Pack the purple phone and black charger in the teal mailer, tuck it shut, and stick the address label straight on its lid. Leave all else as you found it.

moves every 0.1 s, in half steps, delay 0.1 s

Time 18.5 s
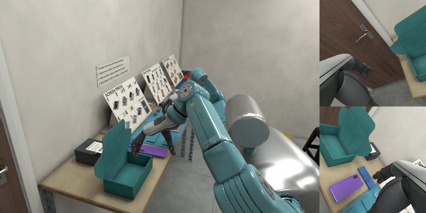C523 R524617508500600500400500493096t515488623i521606624m504606625e588614550 L498599395500600500600500507096t515512623i521394624m504394625e543577331

hold
R500496500 L500496500
R503488501e506486499 L503488501e493500504
R504478500e512474501 L504478500e491496505
R504468500e516460500 L504468500e494486506
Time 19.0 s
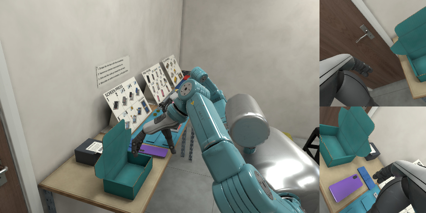C523 R524615508500600500400500493096t515488623i521606624m504606625e588612550 L498597395500600500600500507096t515512623i521394624m504394625e542577332

R502460499e520448498 L503460501501500502500e498478508
R500452500501500502500e523438497 L503452501e499474512
R500448500e524434494 L500448500e500470513
R502452499e520440496 L500452500e504468512
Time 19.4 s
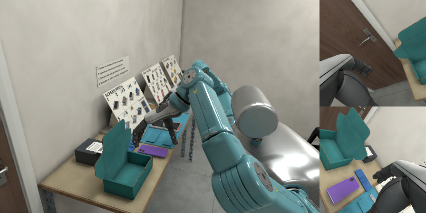C523 R525606508499600501400499493096t515488623i521606624m504606625e593601549 L499587395499600500600501507096t515512623i521394624m504394625e542573333

R502458499498500501500e517446498 L500458500e505468509
R500460500e515448499 L500460500498500501500e507468508
R498458501e514444497 L500458500e507466508
R500456500e514442497 L500458500e508466507
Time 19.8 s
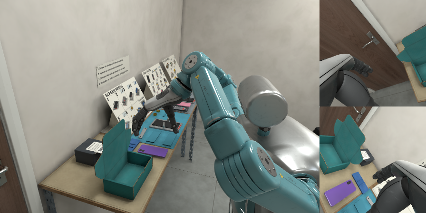C523 R525596508499600500400499493096t515488623i521606624m504606625e597589548 L499578395499600500600501507096t515512623i521394624m504394625e543566335

R500456500e514442497 L500456500e508464507
R500456500e514442497 L500456500e508464507
R500458500e512444498 L500458500e507466505
R500458500e510446497 L500458500e506466506
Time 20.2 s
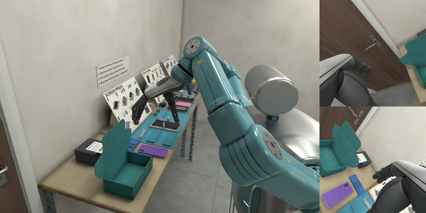C523 R525587508499600500400499493096t515488623i521606624m504606625e600576548 L499568395499600500600501507096t515512623i521394624m504394625e544558337

R498456501e510444497 L500458500e507466508
R498456501e510444497 L498458501e507464508
R500456500e509442495 L498454501e507462510
R500456500e509442495 L497456499e507464508
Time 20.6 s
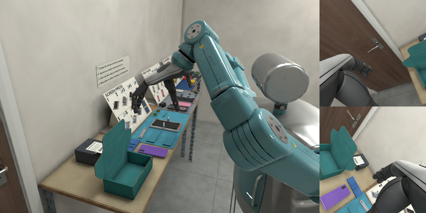C523 R525577508499600500400499493096t515488623i521606624m504606625e602564547 L499559395499600500600501506096t515512623i521394624m504394625e546551339

R500456500500500500500e509444495 L499458498e507466508
R497460499e507448496 L500460500e505468509
R497462499e505450497 L498462501e505470509
R498462501e505450497 L498462501500500500500e505470509
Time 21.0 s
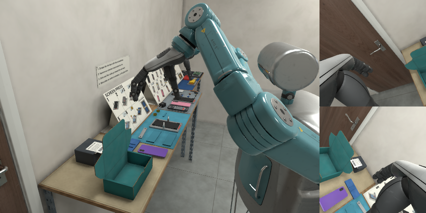C523 R524568508499600500400499493096t515488623i521606624m504606625e604552546 L499550395499600500600501507096t515512623i521394624m504394625e547543341

R500460500500500500500e505452497 L497462499e503470510
R499462498e504454498 L497464499e500474509
R497470499e503458501 L498470501e499478507
R498480501e502466504 L498480501e498484505
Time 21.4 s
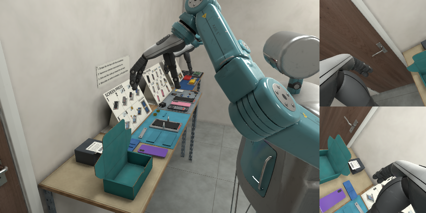C523 R524560508500600500400500493096t515488623i521606624m504606625e605541545 L498542395499600500600501507096t515512623i521394624m504394625e548537343

R498490501e501482502 L497490499e494496506
R498496501500500500500e498494501 L497498499501500497500e497506506
hold
L500498500500500500500
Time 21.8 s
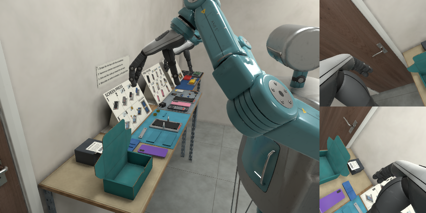C523 R524558508500600500400500493096t515488623i521606624m504606625e605537546 L498540395500600500600500507096t515512623i521394624m504394625e547536344

R502498499
hold
B502499496
B510497484
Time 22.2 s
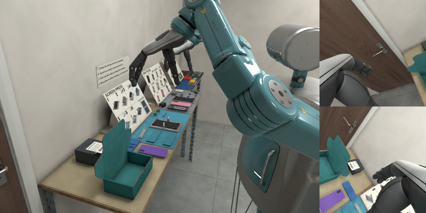C523 R524558508500600500400500493096t515488623i521606624m504606625e605537546 L498540395500600500600500507096t515512623i521394624m504394625e547536344

B521494468
B530491453
B537489442
B541487435
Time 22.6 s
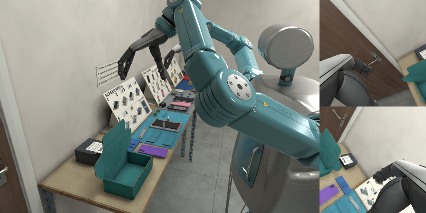C523 R524558521500600500400500504096t515488623i521606624m504606625e609537549 L486540412500600500600500495096t515512623i521394624m504394625e532536353

B542486433
B540487436
B536489444
B528491455
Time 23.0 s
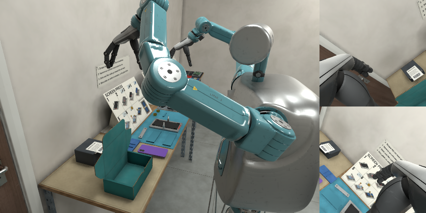C523 R528559544500600500403500524096t515488623i521606624m504606625e617537555 L469540445500600500597500476096t515512623i521394624m504394625e503536378

B519494469
B509497486
hold
hold
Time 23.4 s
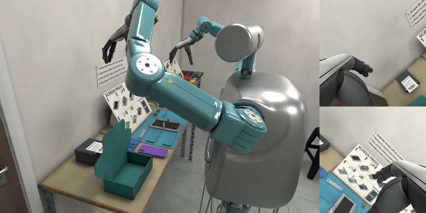C523 R531558553500600500405500532096t515488623i521606624m504606625e621537557 L464540459500600500595500468096t515512623i521394624m504394625e490536393

hold
hold
hold
hold
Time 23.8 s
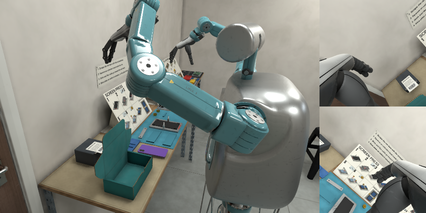C523 R531558553500600500405500531096t515488623i521606624m504606625e621537557 L465540458500600500595500468096t515512623i521394624m504394625e491536392

hold
R501512511t500504501i500496501m500496500 L507522508500510500500t500496501i500504501m500504500e495504487
R502524521500502500500t500510501i500490501m500490500 L513548520500520500500i500503501m500502500e490512473
R505538531500504500500t500510501i500487501m500488500 L521576530500530500500t500482504i500512503m500508501e484526470
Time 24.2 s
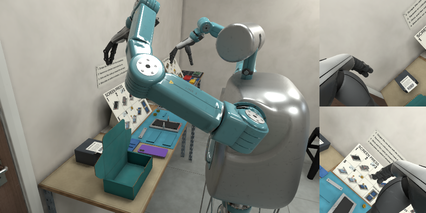C523 R531560554500600500405500532096t515490624i521603625m504604625e621538557 L466543459500600500593500464096t515510624i521397625m504396625e490536391

R508544539500506500500t500512500i500489500m500488500 L526592536500538500500t500498501i500502501m500501500e478548480
R508548544500506500500t500505501i500498500m500499500 L528600539500540500500m500501500e475564488
R506550545t500517501i500491501m500495500 L528600539502540499500t500507498e477566494
R505550543502504499500t500501500i500501500m500499500e499534507 L528600539501542497500t500503499i500499499e482566496
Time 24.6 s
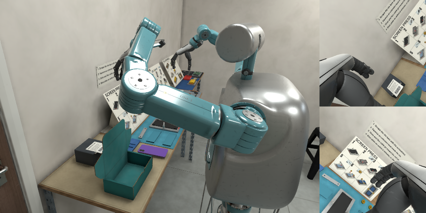C523 R533568561499600500406500535074t515502625i521591626m504592625e621550562 L470560466499600500582500443089t515504625i521400626m504399626e486545387

R507550542502504499500t500510500i500493500m500495500e524498489 L527600538499542498500
R509550543500506500500t500495499i500502499m500498500e532484483 L527600538500542500500
R508550544500506500500t500504500i500498500m500497500 L530602538502542499500
R506548545500506500500t500494499i500503500m500501500 L528600539502540499500
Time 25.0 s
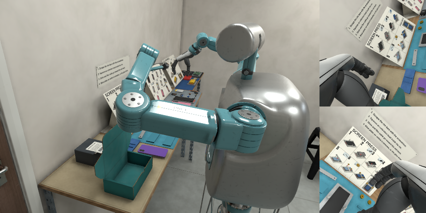C523 R534580571500600500408500538064t515509625i521587626m504589625e625553561 L477584475500600500558500419091t515507624i521403627m504399626e483560387

R508550544i500502500m500501500 L528600539500540500500
R508550544500504500500m500501500 L528600539500540500500
R508548544502506499500 L530600538500542500500
R508548544502506499500 L528600539500542500500e509554520
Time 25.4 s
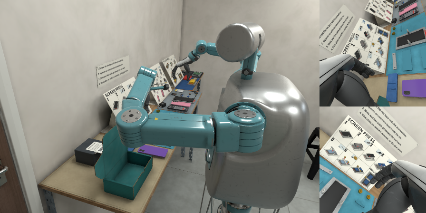C523 R535591581500600500409500541070t515504624i521589626m504590625e628552559 L483606483500600499531500405091t515507624i521404627m504399626e483574390

R508550544501506502500 L528600539502540499500e512550526
R506550545 L528600539502540499500
R506548545500504500500 L528600539500542500500
R507550542500506500500 L528600539500542500500
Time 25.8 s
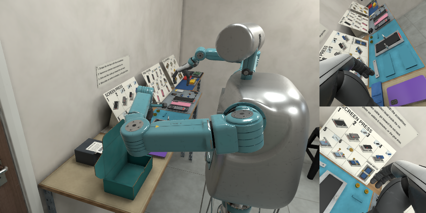C523 R537601590500600500410500545070t515504624i521589626m504590625e628552559 L489627492500600500501500400091t515507624i521404627m504399626e485585395

R507548542500506500500 L527598538501540502500
R505540534 L523582531503532501500
R504530525500502500500 L517560523502524499500
R503516514502502499500 L509532513500514500500
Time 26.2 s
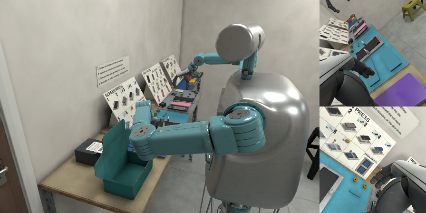C523 R538611598500600499412500547070t515504624i521589626m504590625e626555561 L495646499500600500475500403091t515507624i521404627m504399626e491595404

hold
R500500500
L499500498
hold
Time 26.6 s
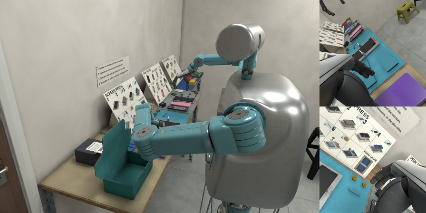C523 R538612599500600500412500548070t515504624i521589626m504590625e626555561 L495649500500600500471500404091t515507624i521404627m504399626e493597407

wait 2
L499500498 B500499500
L497500495 B500498500
L498500492 B500496500
L497500490 B500495500
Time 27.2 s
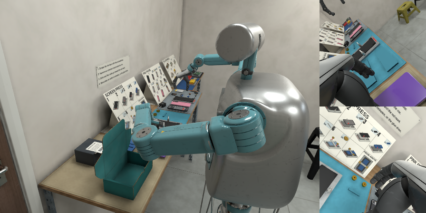C523 R538612600500600500412500548070t515504624i521589626m504590625e626555562 L495649500500600500471500404091t515507624i521404627m504399626e493597407

L496500488 B499494500
L495500487 B499494500
L494500485 B500493500
L493500483 B500491500
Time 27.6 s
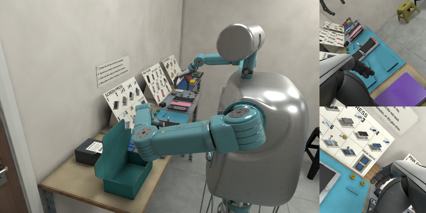C523 R539612602500600500412500548070t515504624i521589626m504590625e627555564 L495649500500600500471500404091t515507624i521404627m504399626e493598407

L492500481 B500490500
L493500479 B500489500
L491500475 B500488500
L490500473e491494475 B500488500
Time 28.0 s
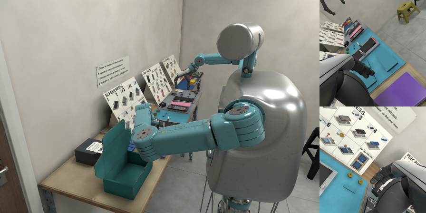C523 R541612607500600500412500548070t515504624i521589626m504590625e628555568 L495649500500600500471500404091t515507624i521404627m504399626e493598407

L491500475 B500487499
L490500473 B499486499
L491500471 B499485500
L490500469 B500485500
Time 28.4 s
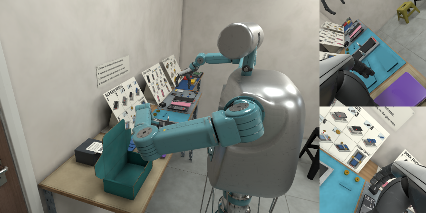C523 R543612612500600500412500548070t515504624i521589626m504590625e631555573 L495649500500600500471500404091t515507624i521404627m504399626e494598407

L487500468 B500485500
L487500468 B500484500
L488500465 B500484500
L489500467 B500484500
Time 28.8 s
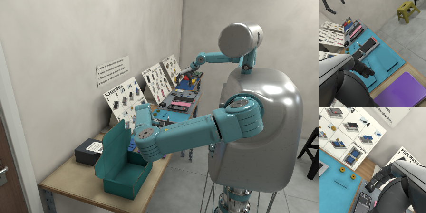C523 R545612618500600500412500548070t515504624i521589626m504590625e633555580 L495649500500600500471500404091t515507624i521404627m504399626e495598407

L486500466 B499483500
L486500466 B499483499
L488500465 B500483499
L488500465 B500483500
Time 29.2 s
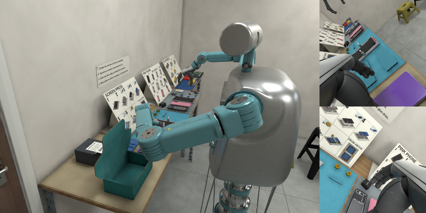C523 R549612626500600500412500548070t515504624i521589626m504590625e636555587 L495649500500600500471500404091t515507624i521404627m504399626e497598407

L486502466 B500483500
L489500467 B500484500
L489500467 B499484500
L487500468e498492471 B499485500
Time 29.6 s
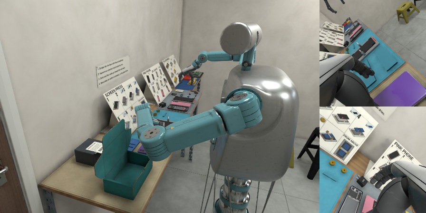C523 R550612632500600500412500548070t515504624i521589626m504590625e638555594 L495649499500600500471500404091t515507624i521404627m504399626e499598407

L488500470 B500485499
L488500470 B500485499
L491500471 B500486500
L492500473 B500487500
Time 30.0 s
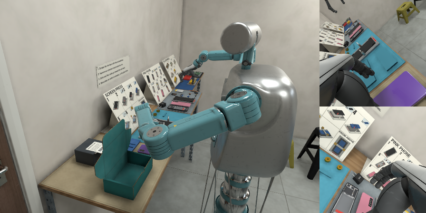C523 R553612639500600500413500549070t515504624i521589626m504590625e641555600 L495649499500600500470500404091t515507624i521404627m504399626e502597408

L490500473 B500487500
L489500476 B499488500
L491500480 B499489500
L494500481 B500490500
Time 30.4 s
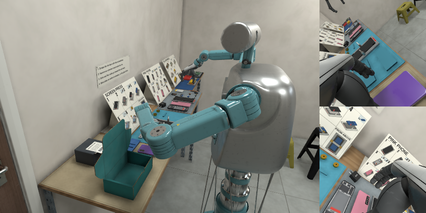C523 R555612645500600500413500549070t515504624i521589626m504590625e642555605 L495649499500600500471500404091t515507624i521404627m504399626e504597408

L494500481 B500491500
L493500483 B500491500
L494500485 B500492500
L496500488 B500494500
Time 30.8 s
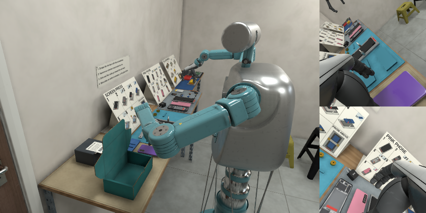C523 R556612648500600500413500549070t515504624i521589626m504590625e644555609 L495649499500600500470500404091t515507624i521404627m504399626e506596409

L496502488 B500495500
L497500490500498500500 B500496500
L499500494
B500499500
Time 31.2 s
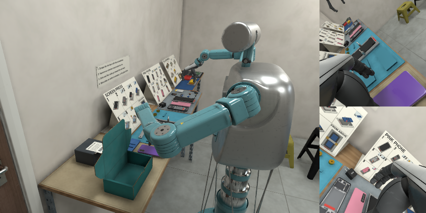C523 R557612650500600500413500549070t515504624i521589626m504590625e645555611 L495649499500600500471500404091t515507624i521404627m504399626e508596409

hold
hold
R484516504501502502500t500502500m500499500
R464534508503504505500t500506500i500496500m500495500
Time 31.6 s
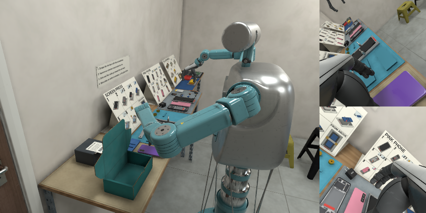C523 R557612651500600500413500549070t515504624i521589626m504590625e645555612 L495649499500600500471500404091t515507624i521404627m504399626e508596409

R443552513504504507500
R431564515507506508500t500506500i500496500m500495500
R426570515507508510500t500504500i500496500m500495500
R424570516507508510500i500496500
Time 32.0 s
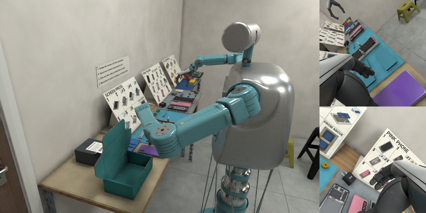C523 R546622653496600503414495551060t515510624i521586626m504585625e637564616 L495649499500600500471500404091t515507624i521404627m504399626e508596409

R424570516507508510500i500499500m500499500
R424570516506508511500t500508500i500496500m500497500
R424570516507506510500t500501500i500499500m500499500
R426568515507506510500t500499500i500499500
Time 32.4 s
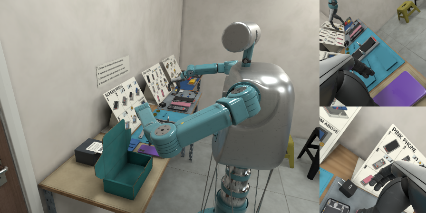C523 R528639657489599508419486556050t515516624i521581626m504580625e624579618 L495649499500600500471500404091t515507624i521404627m504399626e508596409

R439558513507506510500m500501500
R455544509507504508500
R476524506
R492506502501502502500
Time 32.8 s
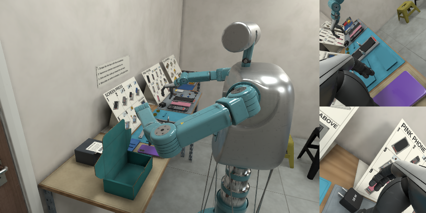C523 R516650659484598512421480558053t515513624i521581626m504581625e611591616 L495649499500600500471500404091t515507624i521404627m504399626e508596409

hold
R500500500
R498504501 L500504500
R492518507 L499520503
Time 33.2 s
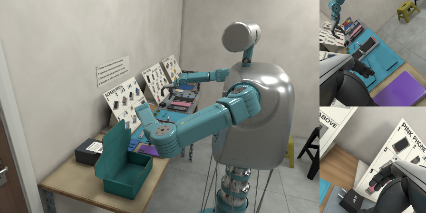C523 R516650659483598512422479559053t515513624i521581626m504581625e610592616 L495649499500600500471500404091t515507624i521404627m504399626e508596409

R485532510 L501540506
R479550516 L500560509
R477558517 L500570509
R485554510 L500562504
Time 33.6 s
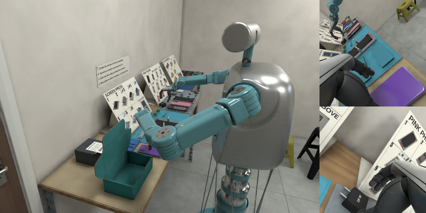C523 R513656661483598512422480559053t515513624i521581626m504581625e605596614 L495656500500600500471500404091t515507624i521404627m504399626e509600411

R496544505 L501548502
R501532502 L500534500
R500522500502498499500 L500524500
R500512500 L500512500
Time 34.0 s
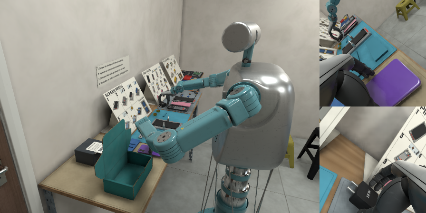C523 R511666663483598512422479559053t515513624i521581626m504581625e599601611 L495667500500600500471500404091t515507624i521404627m504399626e511605414

R500504500500500500500 L500504500
hold
hold
Rt500506500i500494500m500494500 Lt500494500i500498499m500505500
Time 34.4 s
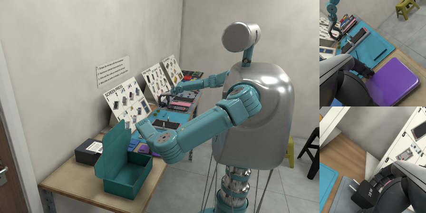C523 R511668663484598512421479558053t515513624i521581626m504581625e598602610 L495669500500600500471500404091t515507624i521404627m504399626e511606414

Rt500512500i500489500m500489500 Lt500489500i500503499m500511500
Rt500512500i500488500m500488500 Lt500489500i500504498m500511500
Rt500503499i500498499m500499499 Lt500489500m500511500
Rt501512497i500494498m500498498 Lt500502500i500506499m500505500
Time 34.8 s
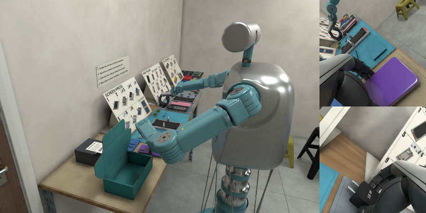C523 R511667663484598512421479558039t515519625i521573626m504573626e598602610 L495669500500600500471500404073t515497625i521408626m504409626e511606414

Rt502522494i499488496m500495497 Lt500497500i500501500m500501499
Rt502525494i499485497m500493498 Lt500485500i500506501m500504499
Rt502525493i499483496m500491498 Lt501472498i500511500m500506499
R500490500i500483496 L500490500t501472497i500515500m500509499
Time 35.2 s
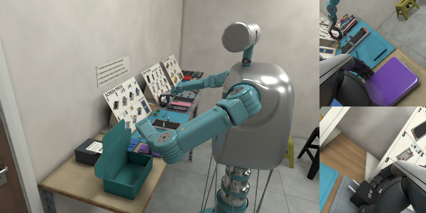C523 R511668663484598512421480558037t515521624i521573625m504574625e598602610 L495669500500600500471500404071t515496625i521410626m504410625e511606414

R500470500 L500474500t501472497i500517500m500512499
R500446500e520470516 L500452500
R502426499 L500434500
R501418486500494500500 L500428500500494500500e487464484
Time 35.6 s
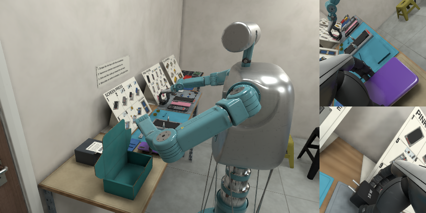C523 R511660663484598513421479558037t515521624i521573625m504573625e600599612 L495662500500600500471500404069t515494625i521410626m504410625e510604413

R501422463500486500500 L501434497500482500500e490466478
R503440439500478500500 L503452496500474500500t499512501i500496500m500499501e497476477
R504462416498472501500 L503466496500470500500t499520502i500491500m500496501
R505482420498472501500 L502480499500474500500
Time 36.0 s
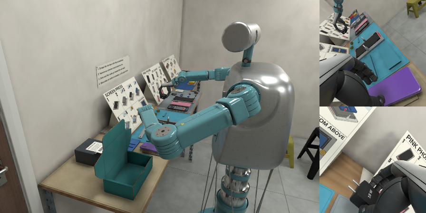C523 R512645653482598511415479549037t515521624i521573625m504573625e608591616 L495650500499600500485500401042t515478624i521421626m504419625e509597409

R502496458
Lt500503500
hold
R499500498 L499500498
